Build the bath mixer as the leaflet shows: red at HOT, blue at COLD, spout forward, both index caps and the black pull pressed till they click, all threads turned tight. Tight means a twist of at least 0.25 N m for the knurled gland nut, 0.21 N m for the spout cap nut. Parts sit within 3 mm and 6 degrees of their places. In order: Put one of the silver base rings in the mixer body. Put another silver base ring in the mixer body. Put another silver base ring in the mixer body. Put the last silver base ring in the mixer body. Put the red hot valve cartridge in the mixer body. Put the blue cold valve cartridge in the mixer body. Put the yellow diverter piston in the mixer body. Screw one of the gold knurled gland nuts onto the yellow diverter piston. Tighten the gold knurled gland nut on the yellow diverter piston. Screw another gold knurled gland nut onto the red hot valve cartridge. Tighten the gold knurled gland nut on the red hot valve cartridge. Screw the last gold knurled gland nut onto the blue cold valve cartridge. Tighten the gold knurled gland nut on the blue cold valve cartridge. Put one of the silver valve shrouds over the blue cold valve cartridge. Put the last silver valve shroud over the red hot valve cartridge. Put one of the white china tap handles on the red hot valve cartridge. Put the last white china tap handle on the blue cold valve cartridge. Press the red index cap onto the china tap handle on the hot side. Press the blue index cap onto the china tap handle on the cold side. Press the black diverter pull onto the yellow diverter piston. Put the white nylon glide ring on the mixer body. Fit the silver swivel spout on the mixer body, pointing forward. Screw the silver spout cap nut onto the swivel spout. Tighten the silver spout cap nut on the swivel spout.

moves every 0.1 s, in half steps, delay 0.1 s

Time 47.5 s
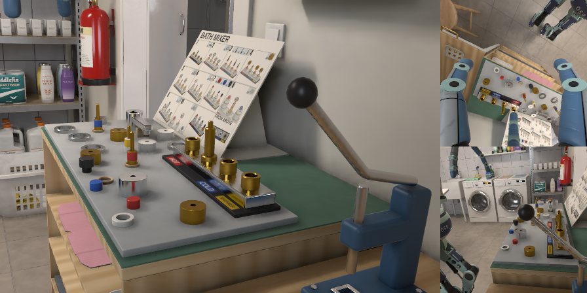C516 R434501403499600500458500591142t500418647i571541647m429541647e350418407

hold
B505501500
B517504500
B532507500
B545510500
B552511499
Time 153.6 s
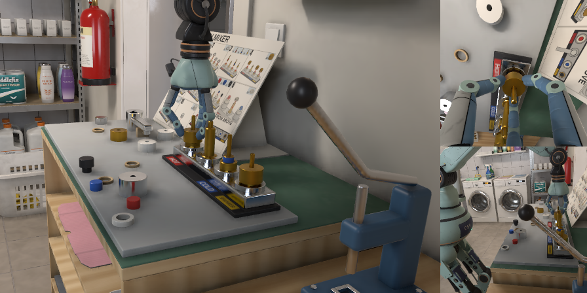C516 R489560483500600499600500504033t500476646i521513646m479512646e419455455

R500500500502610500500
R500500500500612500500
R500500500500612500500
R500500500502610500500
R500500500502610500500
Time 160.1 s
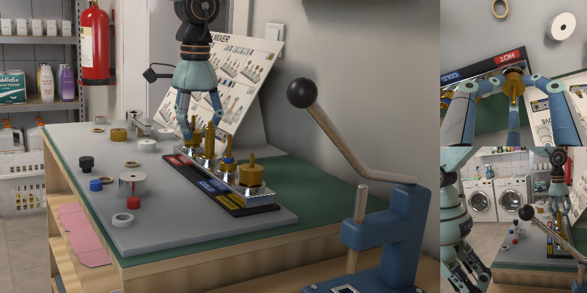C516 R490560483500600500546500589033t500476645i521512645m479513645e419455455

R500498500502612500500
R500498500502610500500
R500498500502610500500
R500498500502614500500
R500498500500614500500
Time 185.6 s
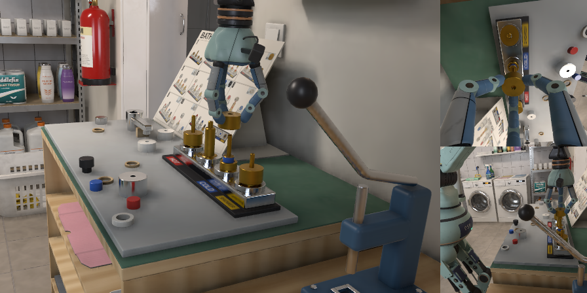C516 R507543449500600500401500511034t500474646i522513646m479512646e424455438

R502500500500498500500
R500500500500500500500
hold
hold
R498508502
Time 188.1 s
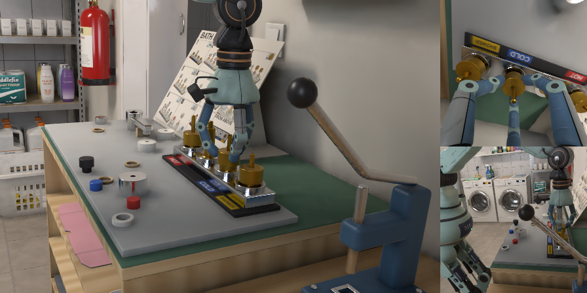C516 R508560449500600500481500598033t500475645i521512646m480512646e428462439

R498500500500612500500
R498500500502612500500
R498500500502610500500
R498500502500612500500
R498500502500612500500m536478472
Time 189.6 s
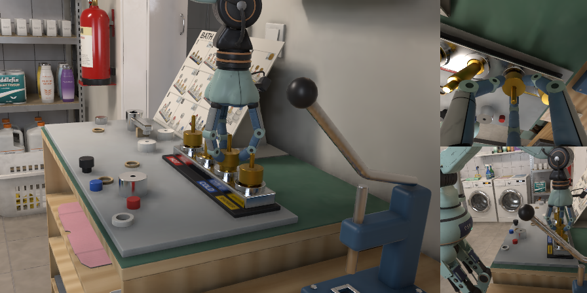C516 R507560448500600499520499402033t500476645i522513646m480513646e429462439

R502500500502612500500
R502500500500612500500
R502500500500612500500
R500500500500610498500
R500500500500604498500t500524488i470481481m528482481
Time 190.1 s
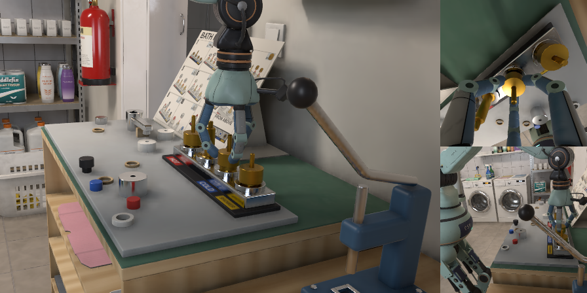C516 R507560449500600500425500434033t500476645i522513646m480513646e429462439

R500500500502566500500t500509497i489493496m511493496
Rt500499500i501500500m499500500
R502500500500504500500t500497500i502502500m498502500
Rt500497500i502502500m497502500
hold
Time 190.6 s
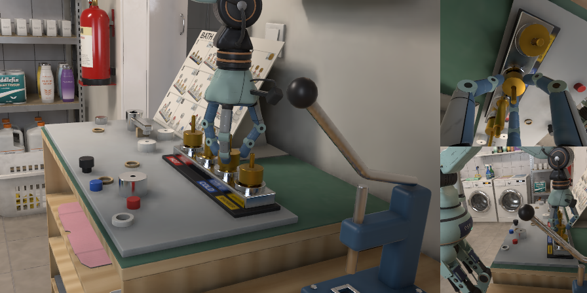C516 R507560449500600500405500469039t500473646i524514646m478514646e429462439

Rt500500499
R500500500500492500500
R498500500500454500500t500499500i502501500m498501500
R500500500500412500500t500498501m497501500
R500500500500392500500t500497501
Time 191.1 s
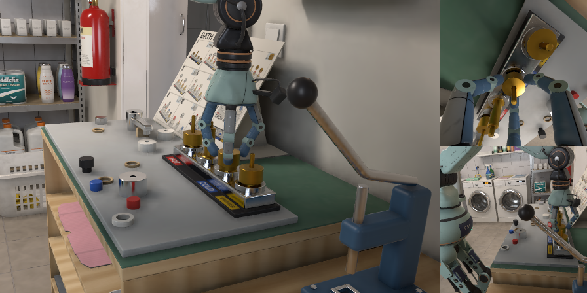C516 R507560449500600500415500447042t500472645i525515646m476515646e429462439

R500500498500388500500t500498501
R500500500500390500500i501500500
R500500500498388500500
R500500500498390500500
R500500500500390500500
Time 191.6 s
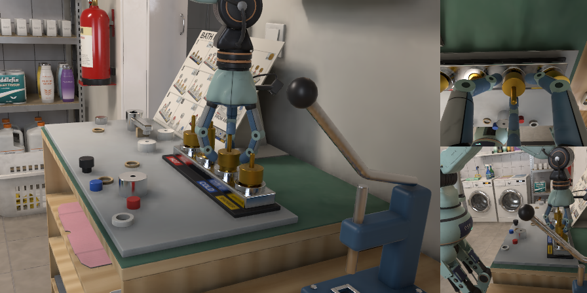C516 R507560449500600499503499400046t500469646i527515646m474516646e429462439

R500500500500388500500
R500500500500390500500
R500500500500388500500
R500500500500388500500
R500500500500388500500
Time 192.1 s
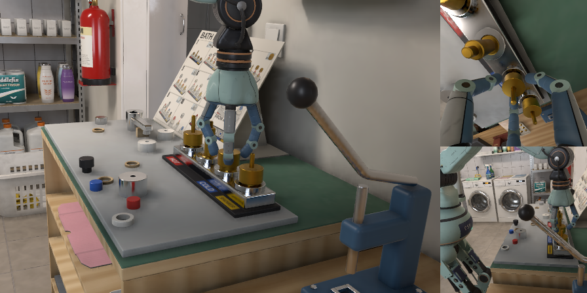C516 R507560449500600500588500453046t500469646i527515646m474516646e429462439

R500500500498388500500
R500500500498390500500
R500500500500388500500
R500500500500388500500
R500500500498390500500
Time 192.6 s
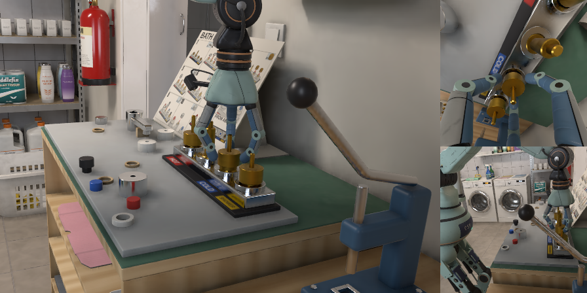C516 R507560449500600500584500554046t500469646i527515646m474516646e429462439

R500500500498390500500
R500502500500388500500
R500500500500388500500
R500500500498388500500
R500500500498392500500
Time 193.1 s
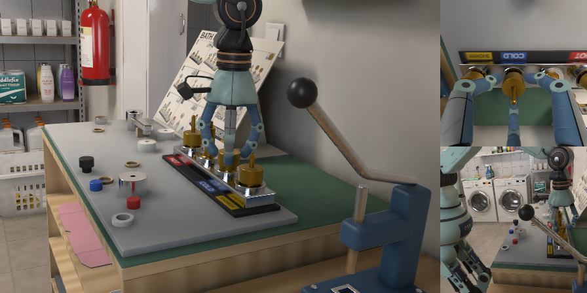C516 R507560448500600500496500600046t500469646i527515646m473516646e429462439

R500500500498388500500
R500500500500390500500
R500500500500390500500t500504500i496498500m503497500
R500500500500390500500
R500500500500398500500t500504500i496498500m503498500
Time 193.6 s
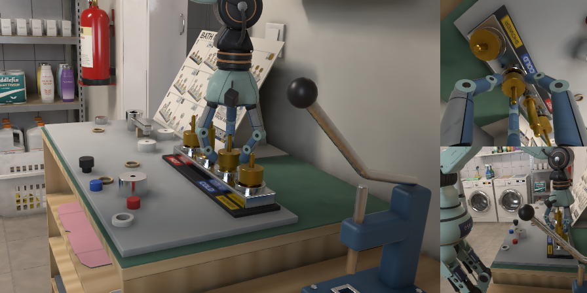C516 R507560448500600500411500546043t500471646i526515646m475515646e429462439

R500500500500434500500t500504500i496498500m504498500
Rt500505500i496498500m504498500
Rt500499500i500499500m501500500
Rt500512495i485490493m515492493
Rt500524488i471482481m529483482
Rt500533481i461477470m538478471
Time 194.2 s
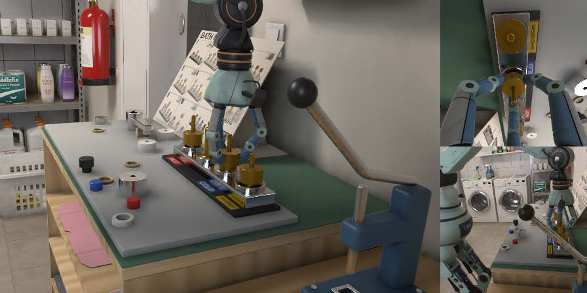C516 R507560448500600500400500508036t500474646i522513647m478513646e429462439

R500498500500508498500
R500498500500546500500i463478471
R500498500500588500500
R500498500500608500500
R500498500500610500500
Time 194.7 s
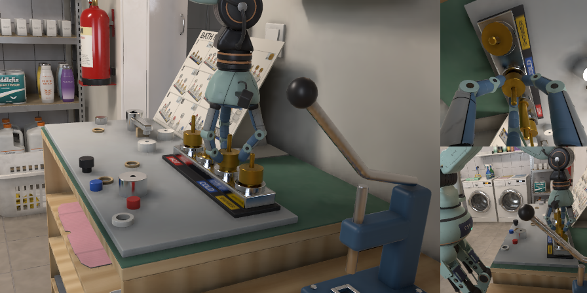C516 R507560448500600500409500542033t500476645i521512646m479512646e429462439

R500498500500612500500
R500498500500610500500
R500498500502610500500
R500498500502612500500
R500498500500612500500
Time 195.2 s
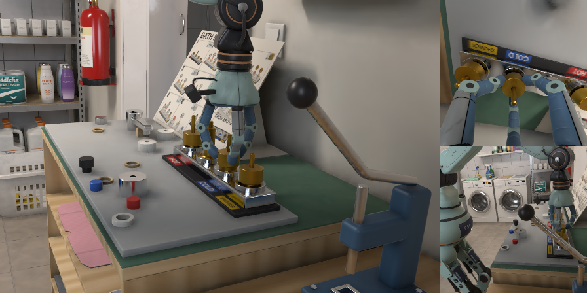C516 R508560448500600500490500600033t500476645i521512646m479512646e429462439

R500498500500612500500
R500498500500612500500
R500498500500612500500
R500498500500610500500
R500498500502610500500
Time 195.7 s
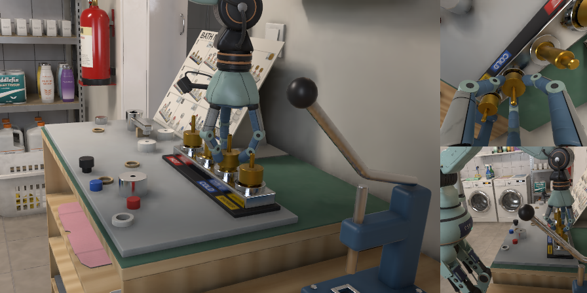C516 R507560448500600500582500558033t500476645i521512646m479512646e429462439

R500498500502612500500
R500498500500612500500
R500498500500612500500
R500498500500610500500
R500498500500614500500
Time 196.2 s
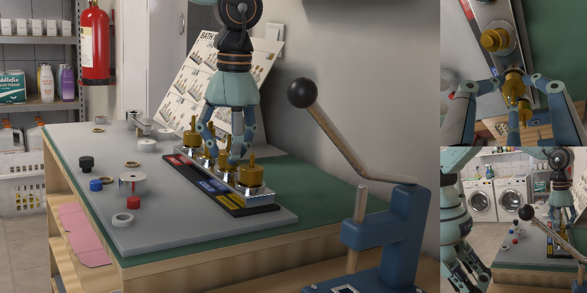C516 R507560448500600500591500459033t500476645i521512646m479512646e429462439

R500498500500610498500
R500498500500610498500
R500498500502612500500
R500498500502610500500
R500498500500610500500
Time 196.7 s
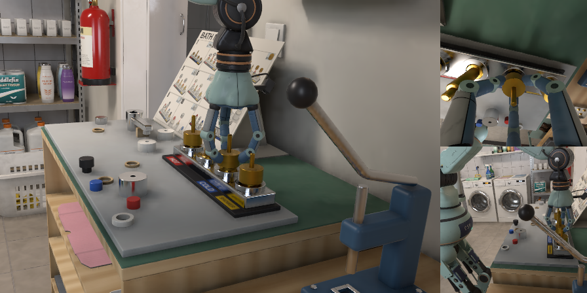C516 R507561448500600500508500400033t500476645i521512646m479512646e429462439

R500498500500612500500
R500498500500612500500
R500498500500612500500t500530483i462479471m535477472
R500498500500602500500t500524488i470483480m528482481
R500496500500564498500t500508497i489494495m511493495
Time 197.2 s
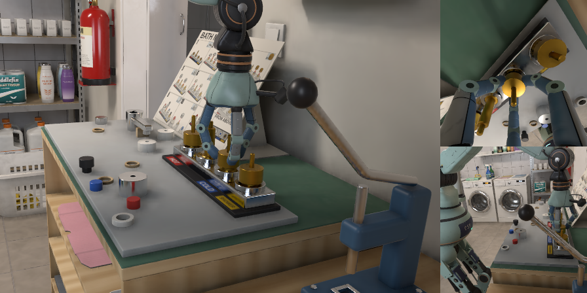C516 R507561449500600500418500443033t500476645i521512646m479512646e429462439

R500496500500524498500t500499500i501500500m500501500
Rt500497500i503501500m498502500
R500498500t500496500i503502500m497502500
Ri502501500
Rt500499500
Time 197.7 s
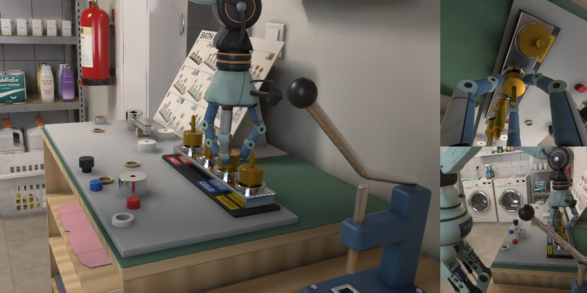C516 R508560449500600500405500469040t500472646i524514646m476514646e429462439

Rt500499500i502501500m498501500
hold
R500500500500476502500t500498500
R500500500500432500500m499500500
R500502500500400500500
R500500500500390500500
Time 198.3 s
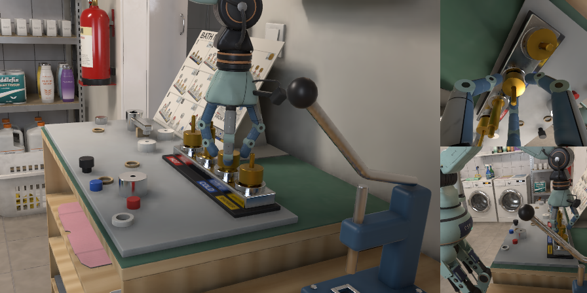C516 R508560449500600500415500447045t500469646i527515646m474516646e429462439

R500500500500390500500
R500500500500390500500
R500500500498388500500
R500500500498386500500
R500500500500388500500
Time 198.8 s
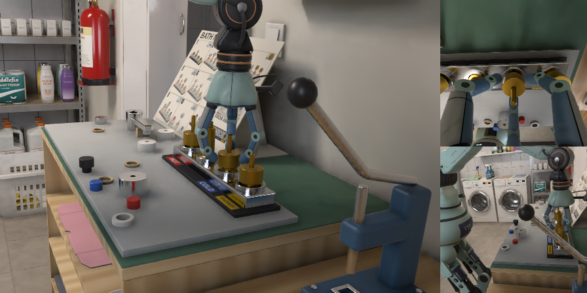C516 R507560449500600500503500400046t500469646i527515646m474515646e429462439

R500500500500390500500
R500500500500390500500
R500500500500388500500
R500500500500388500500
R500500500500390500500
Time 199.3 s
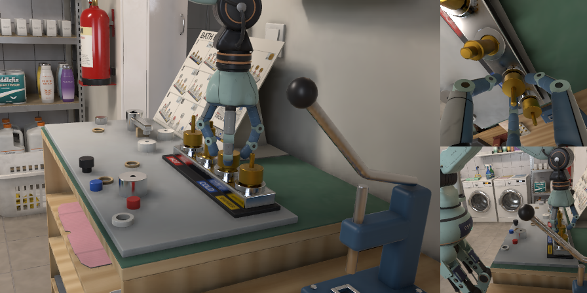C516 R507560449500600500589500454046t500469646i527515646m474515646e429462439

R500500500498390500500
R500500500498388500500
R500500500500388500500
R500500500500388500500
R500500500498388500500
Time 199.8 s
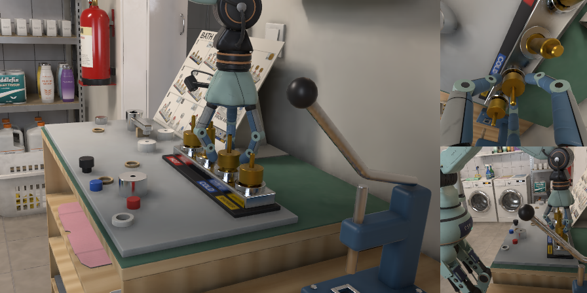C516 R507560449500600500585500553046t500469646i527515646m474515646e429462439

R500500500498388500500
R500500500500390500500
R500500500500390500500
R500500500498390500500
R500500500498388500500
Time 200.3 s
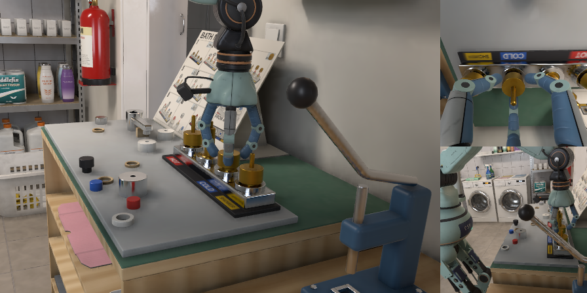C516 R507560449500600500496500600046t500469646i527515646m474515646e429462439

R500500500500390500500
R500500500500388500500
R500500500500388500500t500503500i496498500m503498500
R500500500500388500500
R500498500500416498500t500503500i496498500m503498500
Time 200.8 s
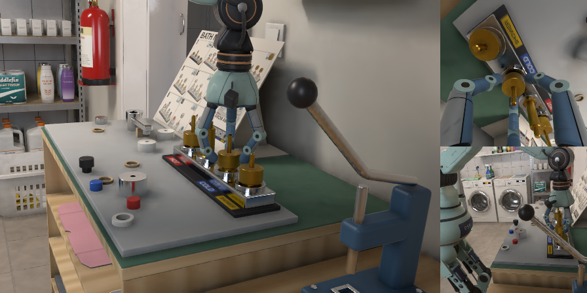C516 R507560449500600500411500545045t500470646i526515646m474515646e429462439

R500498500500460498500t500503500i496498500m503498500
R500500500t500503500i501500500m503498500
Rt500503501i501500500m504498501
Rt500510496i485491493m514492494
Rt500520491i472483484m526485485
Rt500522488i470482481m528484481
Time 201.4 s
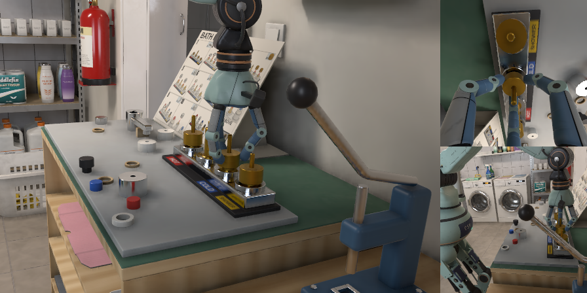C516 R508560449500600500400500509036t500474646i523514646m478513647e429462439

Rt500521489i471483482m528485482
R500500500500506500500t500521490i472483483
R500498500500546500500t500524488i469481479m531483479
R500498500500588500500
R500500500500606500500t500525487i466481477m532482478
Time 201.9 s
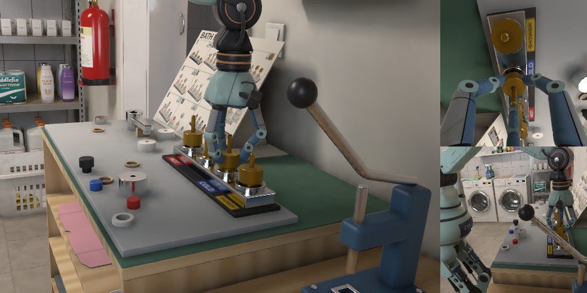C516 R507560449500600500403500524033t500475645i522512646m479512646e429462439

R500498500500612500500t500528484i463480473m534480474
R500498500502610500500t500529483i462479471m536479472
R500498500502610500500
R498498500502612500500
R498498500500612500500
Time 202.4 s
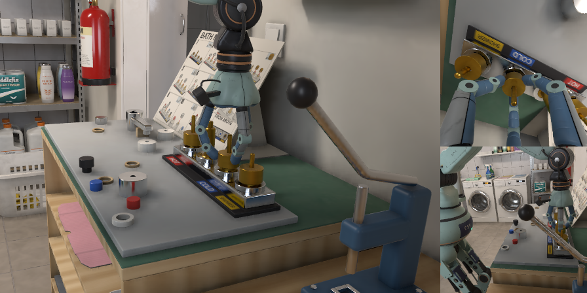C516 R508561449500600500470500595033t500476645i522512646m480512646e429462439

R498498500500612500500
R498498500500614500500
R500498500502610500500
R500498502502612500500
R500498502500612500500
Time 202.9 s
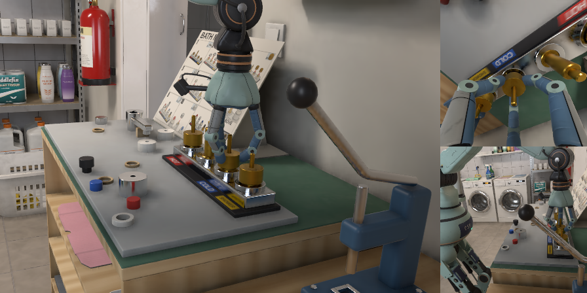C516 R508561448500600500567500574033t500476645i521513646m479512646e429462439

R500498502500612500500
R500498502500612500500
R500498502502614500500
R500498502502614498500
R500498500500610498500
